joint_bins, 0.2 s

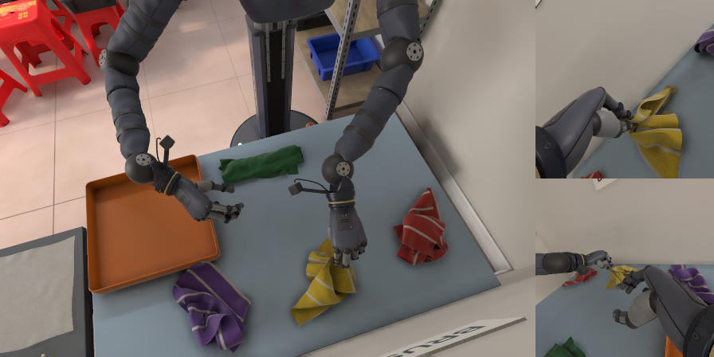R joints 5 50 -10 88 114 -47 -15, 514 -281 152, -1 82 -57, 98 11 14, 40, tips 15 19 124, 24 74 125, 6 74 125, -10 40 66, -21 39 60. L joints 57 -2 -82 48 -8 -42 75, 718 -73 89, 45 1 -89, -86 25 -44, 0, tips 15 -39 125, 24 -49 125, 7 -49 126, -10 -42 56, -22 -42 51. Torso joints 765. Base. Camera 829 -262 847, -44 10 -89, 28 96 -3

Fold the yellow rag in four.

128 128 128 128 128 128 128 106 128 128 128 128 128 128 128 128 128 128 128 128 128 128 128 133 135 128 148 138 115 121 0 128 128 128 128 128 128 128 128 128 128 128 128 128 128 128 128 128 128 128
